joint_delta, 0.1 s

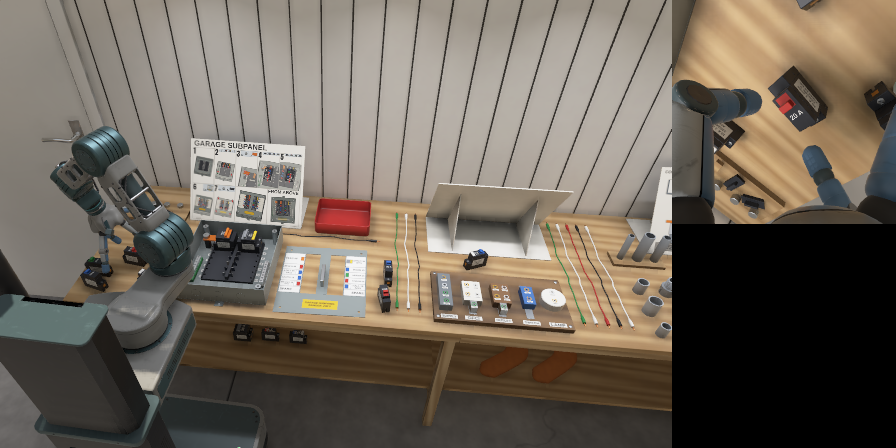R joints 11 -83 20 119 22 47 -29, 412 221 903, 20 -21 -96, 12 97 -19, 60, tips 0 -40 158, 124 0 138, 0 39 158, -124 0 138. Torso joints 596. Base. Camera -621 -589 1939, 76 9 -65, 13 -99 1

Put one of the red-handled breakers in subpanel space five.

R500499501500501500499501t500500500i500500500m500500500r501500501 B500500500
